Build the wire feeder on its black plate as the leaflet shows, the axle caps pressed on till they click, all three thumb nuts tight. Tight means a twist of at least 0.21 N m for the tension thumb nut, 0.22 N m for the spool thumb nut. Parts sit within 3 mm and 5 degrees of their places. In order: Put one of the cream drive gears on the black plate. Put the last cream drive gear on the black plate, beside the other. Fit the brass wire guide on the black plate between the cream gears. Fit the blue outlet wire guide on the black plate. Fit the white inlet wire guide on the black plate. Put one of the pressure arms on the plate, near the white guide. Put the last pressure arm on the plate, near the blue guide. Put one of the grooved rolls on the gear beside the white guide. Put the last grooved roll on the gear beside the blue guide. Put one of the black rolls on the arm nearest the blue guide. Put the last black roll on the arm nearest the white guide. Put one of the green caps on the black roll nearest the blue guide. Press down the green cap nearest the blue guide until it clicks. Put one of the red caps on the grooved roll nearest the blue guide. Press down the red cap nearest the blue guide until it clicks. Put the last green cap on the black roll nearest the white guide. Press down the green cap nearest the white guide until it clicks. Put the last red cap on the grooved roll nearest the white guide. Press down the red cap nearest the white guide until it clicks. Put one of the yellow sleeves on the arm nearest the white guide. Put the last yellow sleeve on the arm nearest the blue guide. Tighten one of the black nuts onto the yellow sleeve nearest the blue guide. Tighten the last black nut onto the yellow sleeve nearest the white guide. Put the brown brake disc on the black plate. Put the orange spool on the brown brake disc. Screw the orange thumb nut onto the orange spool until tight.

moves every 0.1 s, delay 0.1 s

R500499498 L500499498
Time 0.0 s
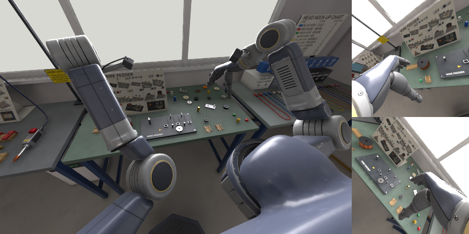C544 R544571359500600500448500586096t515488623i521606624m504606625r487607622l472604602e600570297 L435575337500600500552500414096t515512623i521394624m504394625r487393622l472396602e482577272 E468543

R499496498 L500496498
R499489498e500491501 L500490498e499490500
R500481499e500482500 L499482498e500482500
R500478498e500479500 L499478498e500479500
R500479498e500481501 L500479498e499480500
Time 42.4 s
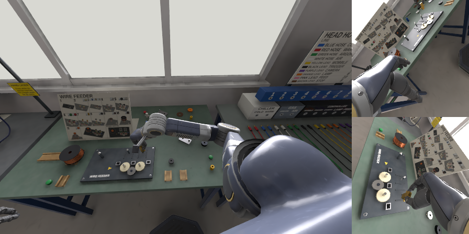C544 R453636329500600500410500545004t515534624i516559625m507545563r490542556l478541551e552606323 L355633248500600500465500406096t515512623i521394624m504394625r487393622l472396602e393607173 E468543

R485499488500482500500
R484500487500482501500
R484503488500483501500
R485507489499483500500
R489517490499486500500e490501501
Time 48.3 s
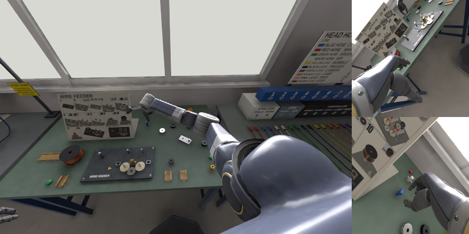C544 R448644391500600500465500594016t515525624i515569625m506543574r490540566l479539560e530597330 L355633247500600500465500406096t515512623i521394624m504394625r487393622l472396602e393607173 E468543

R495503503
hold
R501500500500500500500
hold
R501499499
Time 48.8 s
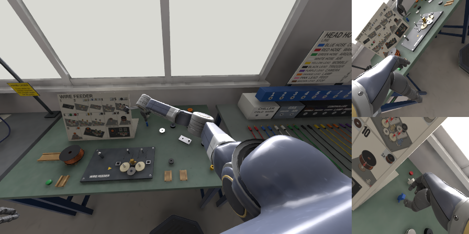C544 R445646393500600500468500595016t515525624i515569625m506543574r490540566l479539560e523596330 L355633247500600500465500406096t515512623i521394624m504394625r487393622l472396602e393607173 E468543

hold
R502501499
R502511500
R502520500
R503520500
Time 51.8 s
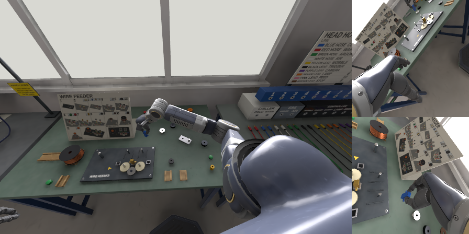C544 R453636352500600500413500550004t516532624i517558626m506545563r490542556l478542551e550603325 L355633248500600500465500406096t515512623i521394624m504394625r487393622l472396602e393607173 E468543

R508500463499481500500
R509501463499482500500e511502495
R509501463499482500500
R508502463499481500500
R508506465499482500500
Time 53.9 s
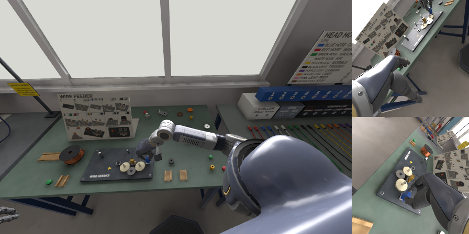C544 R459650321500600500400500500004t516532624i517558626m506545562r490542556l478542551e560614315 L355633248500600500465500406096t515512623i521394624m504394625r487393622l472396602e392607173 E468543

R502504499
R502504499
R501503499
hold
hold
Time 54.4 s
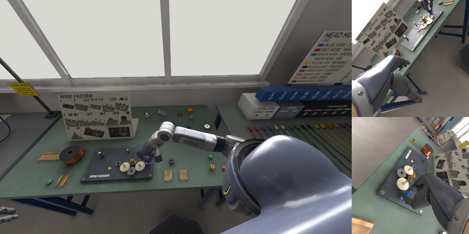C544 R459653321500600500400500500005t516532624i517558626m506545562r490543556l478542551e561615313 L355633248500600500465500406096t515512623i521394624m504394625r487393622l472396602e392607173 E468543

hold
R501500500t502508498i501493498
Rt501500500i500499500
Rt500498500i500501500
R501501499t500497500i500502500
Rt500497500i500504500
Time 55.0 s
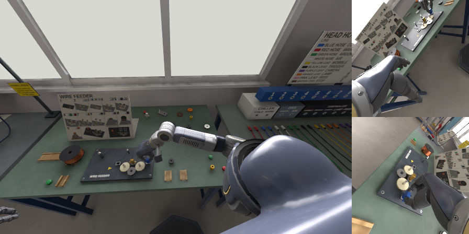C544 R459653321500600500400500500007t516530624i517559626m506545562r490543556l478542551e560615313 L355633248500600500465500406096t515512623i521394624m504394625r487393622l472396602e392607173 E468543

Rt500496500i499507500m500500502r500499502l500499501
Rt499498500m500497504r500498506l501498505
Rt499500500m500500505r500499504l500499503
R501497500i499501500m500498506r500497504l501498506
R501488500m500500507r500499505
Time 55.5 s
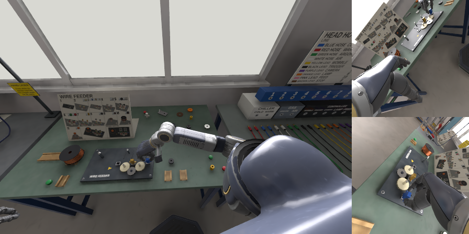C544 R459653321500600500400500500013t516527624i516566626m506544567r490541560l478541554e560615313 L355633248500600500465500406096t515512623i521394624m504394625r487393622l472396602e392607173 E468543

R501479499
R501478499m500501504r500501503l500500502
R501482500r500500502
R501490500
hold
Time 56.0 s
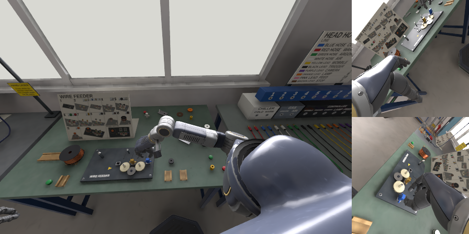C544 R459644321500600500400500500013t515527624i515566626m506543574r490540565l479539559e560612317 L355633248500600500465500406096t515512623i521394624m504394625r487393622l472396602e392607173 E468543

hold
hold
B507500500
B519500500
B532501500
B541501499
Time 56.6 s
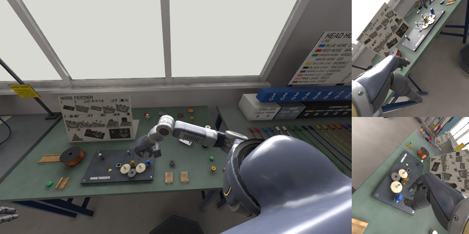C544 R458643322500600500400500500013t515527624i515566626m506544574r490540566l478539559e559612318 L354633249500600500465500406096t515512623i521394624m504394625r487393622l472396602e392607174 E468543

B546501499
B546501500
B542501500
B534501499
B522501499
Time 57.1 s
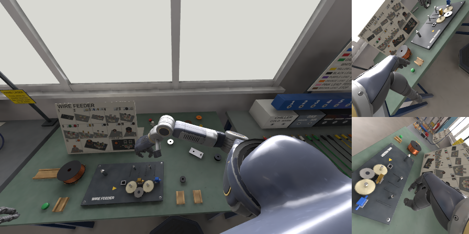C544 R459644321500600499400500500013t515527624i515566626m506544574r490540566l478539559e561611314 L355633247500600499465500406096t515512623i521394624m504394625r487393622l472396602e394607171 E468543

R503498497 B509500500
hold
hold
hold
hold
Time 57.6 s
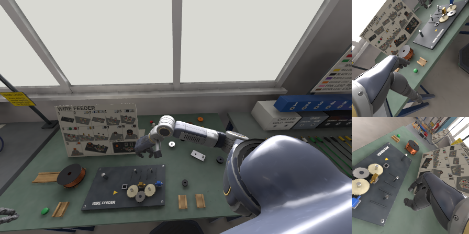C544 R459643321500600500400500500013t515527624i515566626m506544574r490540566l478539559e559612317 L355633247500600500465500406096t515512623i521394624m504394625r487393622l472396602e392607174 E468543

hold
hold
hold
hold
hold
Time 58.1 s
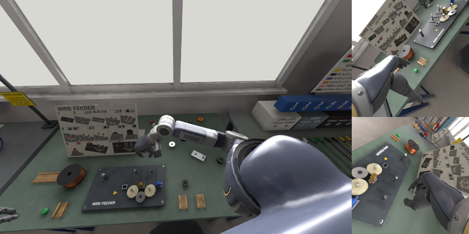C544 R459644321500600500400500500013t515527624i515566626m506544574r490540566l478539559e560611317 L355633248500600500465500406096t515512623i521394624m504394625r487393622l472396602e393607173 E468543

R513498502500502500500t500498500i500502499
R524497507500504500500t500497500
R529498520500505500500
R528500534500506500500
R517501545500505500500e508491503
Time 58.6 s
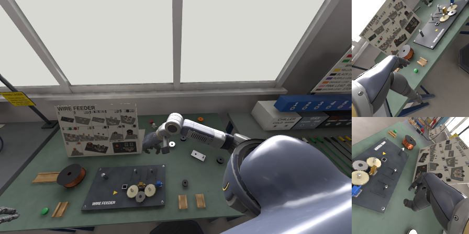C544 R467643325500600500400500506016t515525624i516568625m506544574r490540566l478539559e567612313 L355633248500600500465500406096t515512623i521394624m504394625r487393622l472396602e393607173 E468543

R503501550
R494500552501501500500
R490500551
R488499549e476485522
R487499548e473483522
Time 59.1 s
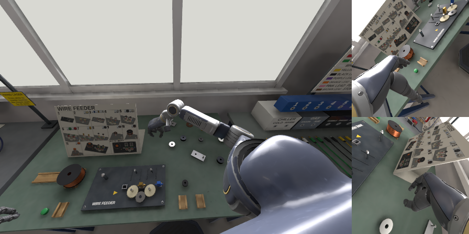C544 R468643355500600500401500510017t515524624i516568625m506544574r490540566l478539559e563606319 L355633248500600500465500406096t515512623i521394624m504394625r487393622l472396602e393607173 E468543

R487499549e469484520
R487499548e465484518
R488501544e465485514
R490503537e467486511
R494505525
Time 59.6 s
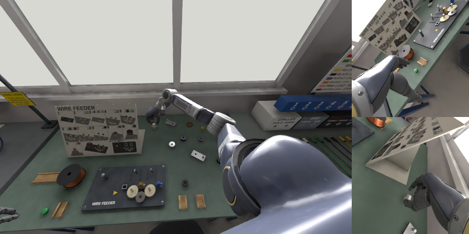C544 R461644382500600500401500510017t515524624i516568625m506544574r490540566l478539559e546597329 L355633247500600500465500406096t515512623i521394624m504394625r487393622l472396602e393607173 E468543

R497505514
R500504506
hold
hold
hold
R501510499500501500500
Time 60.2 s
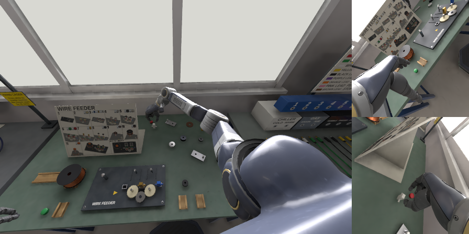C544 R459646388500600500401500510017t515524624i516568625m506544574r490540566l478539559e538595331 L355633247500600500465500406096t515512623i521394624m504394625r487393622l472396602e393607173 E468543

R501521499500502500500
R501522499500502500500
R501516499500502500500t500505500i500498500
R501509499t500506500i500497500
R501504499
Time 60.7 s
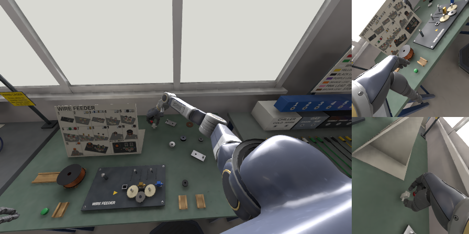C544 R459654387500600500401500513016t515525624i516568625m506544574r490540566l478539559e537598330 L355633247500600500465500406096t515512623i521394624m504394625r487393622l472396602e393607173 E468543

R501501499t500505500i500497500
Rt500504500i500497500
Rt500504500i500497500
Rt500504500i500497500
Rt500504500i500497500
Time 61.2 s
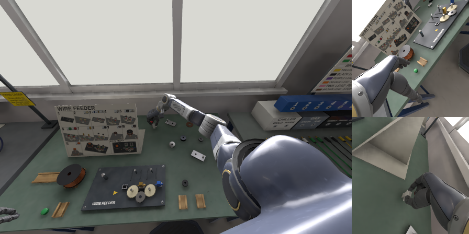C544 R459656387500600500401500514006t516533624i516563625m506544574r490540566l478539559e537599329 L355633247500600500465500406096t515512623i521394624m504394625r487393622l472396602e393607173 E468543

Rt500501500i499500500
R501497499t500506498i500494498m500500499r500501499
R501486499t501512495i502488496m500500497r500500497l501500497
R501472498t501515494i502485495
R503461492m500500497r500500497e513486506
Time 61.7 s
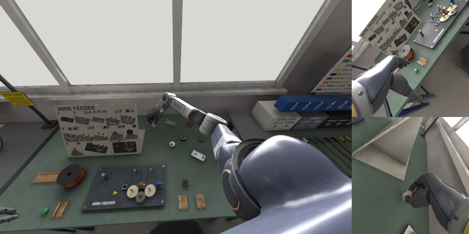C544 R459652387500600500401500514002t516536624i516562625m506544572r491540564l479539558e537598330 L355633247500600500465500406096t515512623i521394624m504394625r487393622l472396602e393607173 E468543

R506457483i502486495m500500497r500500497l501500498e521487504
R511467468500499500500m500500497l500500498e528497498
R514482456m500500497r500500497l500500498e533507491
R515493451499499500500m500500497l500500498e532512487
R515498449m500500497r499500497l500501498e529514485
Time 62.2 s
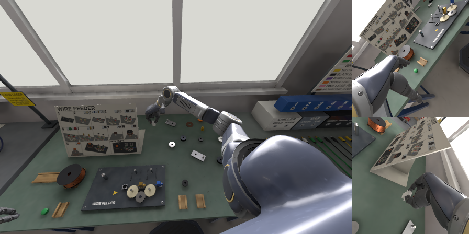C544 R463635372500600501401500513002t515536624i515562625m507544568r491540560l479539554e551596329 L355633247500600500465500406096t515512623i521394624m504394625r487393622l472396602e393607173 E468543

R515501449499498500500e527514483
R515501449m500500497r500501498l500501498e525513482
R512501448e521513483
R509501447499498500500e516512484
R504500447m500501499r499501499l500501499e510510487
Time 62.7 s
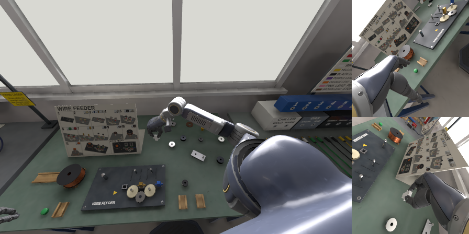C544 R470635343500600501401500511002t515536624i515562625m507544564r491541557l479541552e566603319 L355633248500600500465500406096t515512623i521394624m504394625r487393622l472396602e392607173 E468543

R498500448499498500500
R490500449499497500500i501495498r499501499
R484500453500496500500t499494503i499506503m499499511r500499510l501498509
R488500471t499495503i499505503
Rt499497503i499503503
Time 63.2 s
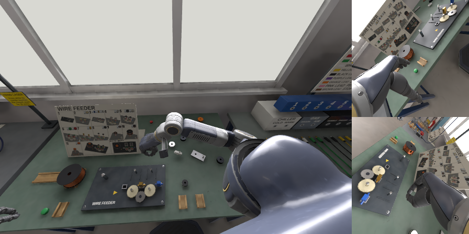C544 R465636317500600500400500505000t515541623i516557624m506543569r490540561l479540555e566609316 L354633248500600500465500406096t515512623i521394624m504394625r487393622l472396602e392607174 E468543

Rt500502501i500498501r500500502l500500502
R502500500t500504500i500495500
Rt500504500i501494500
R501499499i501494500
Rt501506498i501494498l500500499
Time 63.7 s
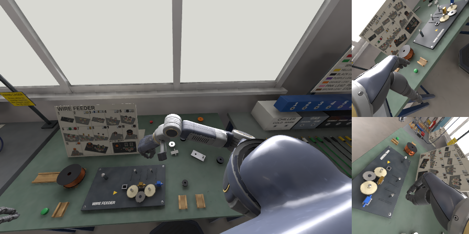C544 R465636316500600500400500506000t515542625i516555626m506544574r490540566l479539560e565609316 L354633248500600500465500406096t515512623i521394624m504394625r487393622l472396602e392607173 E468543

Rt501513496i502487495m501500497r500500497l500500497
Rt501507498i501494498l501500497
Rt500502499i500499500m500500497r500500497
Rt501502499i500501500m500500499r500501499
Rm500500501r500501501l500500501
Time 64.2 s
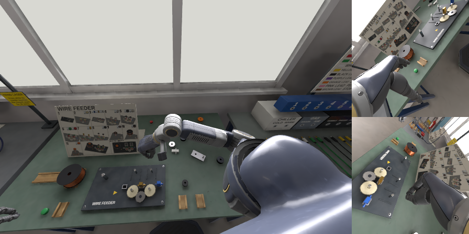C544 R465636316500600500400500506000t514540625i517551626m506544571r490540563l479539557e565609316 L355633248500600500465500406096t515512623i521394624m504394625r487393622l472396602e392607173 E468543

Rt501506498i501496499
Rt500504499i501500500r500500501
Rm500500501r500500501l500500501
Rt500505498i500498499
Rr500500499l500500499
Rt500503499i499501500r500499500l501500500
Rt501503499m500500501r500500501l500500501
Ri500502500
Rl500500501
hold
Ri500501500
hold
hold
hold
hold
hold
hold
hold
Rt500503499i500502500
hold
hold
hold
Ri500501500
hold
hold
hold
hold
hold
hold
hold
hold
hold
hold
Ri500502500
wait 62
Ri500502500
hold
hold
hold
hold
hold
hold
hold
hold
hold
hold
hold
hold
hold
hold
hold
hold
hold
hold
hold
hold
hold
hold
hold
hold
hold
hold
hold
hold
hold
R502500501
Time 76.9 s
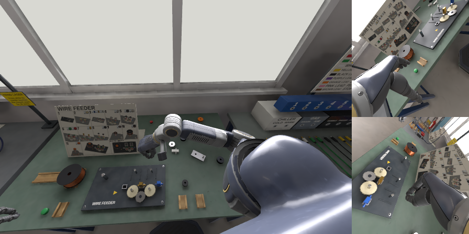C544 R465636316500600500400500506000t514539625i518550625m506544573r490541565l479539559e565609316 L355633248500600500465500406096t515512623i521394624m504394625r487393622l472396602e392607173 E468543

R510502506t500499499i500506501
R519504513t500487500i498521503
R527506519500499500500t500474500i498530501m500500501
R534507524t501474500i498530500r500500501
R537508527500499500500
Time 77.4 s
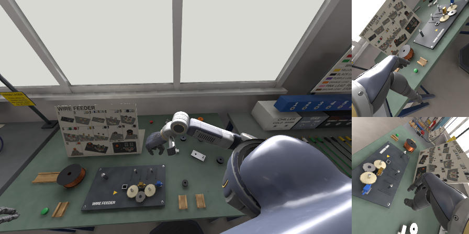C544 R474638323500600500400500505021t514522625i516571628m506544574r490541565l479539559e572610311 L355633248500600500465500406096t515512623i521394624m504394625r487393622l472396602e392607173 E468543

R536509527500498500500t500494499i499507498e523496483
R535510526e519495485
R533512525500499499500
R526516519
R518519513i500499500
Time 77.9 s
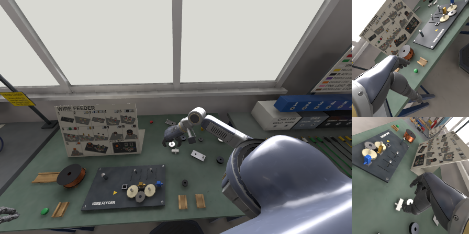C544 R493644337500600500400500503037t515511624i515583626m506544574r490541566l479539559e583609301 L354633248500600500465500406096t515512623i521394624m504394625r487393622l472396602e392607173 E468543

R511518507
R505514502t501501501
R501507499
hold
Rt500501500
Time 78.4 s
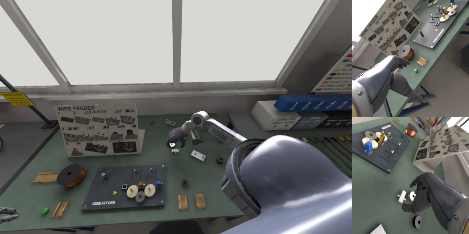C544 R497651340500600500400500502036t515511625i515582626m506544574r490541566l479539559e584611297 L354633248500600500465500406096t515512623i521394624m504394625r487393622l472396602e392607173 E468543

hold
hold
hold
R500500500
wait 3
R501501499
R501503499
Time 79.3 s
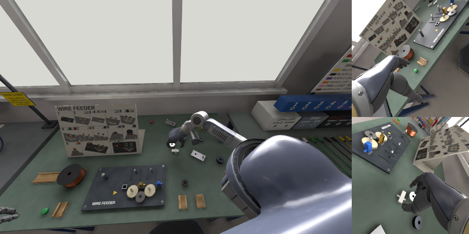C544 R497651340500600500400500502035t515513625i515582626m506544574r490541566l479539559e584611297 L354633248500600500465500406096t515512623i521394624m504394625r487393622l472396602e392607173 E468543

R501504499
R500505499500499501500
R500506499
R501505499
R501505499
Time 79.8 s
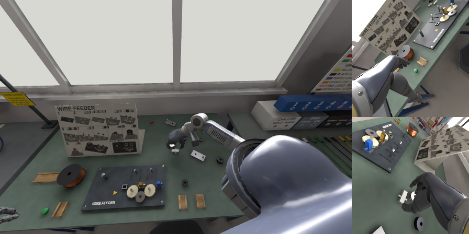C544 R496654339499600500400499502035t515513625i515582626m506544574r490541566l479539559e583613296 L354633248500600500465500406096t515512623i521394624m504394625r487393622l472396602e392607173 E468543

R501505499
R501505500
R501505500
R501505499
R501505499
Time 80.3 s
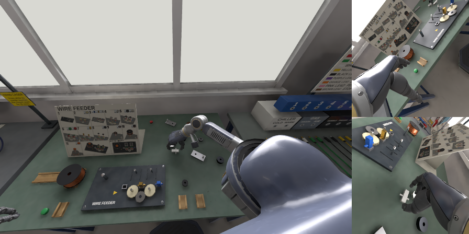C544 R496657339499600500400499502035t515513625i515582626m506544574r490541566l479539559e583614295 L354633248500600500465500406096t515512623i521394624m504394625r487393622l472396602e392607173 E468543

R501505499
R501505500e500499502
R501505500
R501505499
R500506499
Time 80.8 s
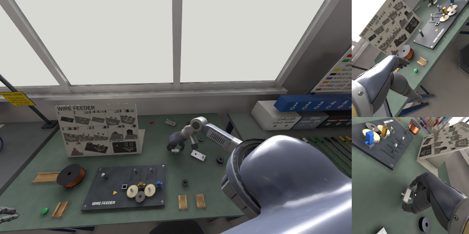C544 R496660339499600500400499502035t515513625i515582626m506544574r490541566l479539559e583614294 L354633248500600500465500406096t515512623i521394624m504394625r487393622l472396602e392607173 E468543

R500505499
R501503499
hold
hold
Rt500501500i500498500
Rt500509500i500490500
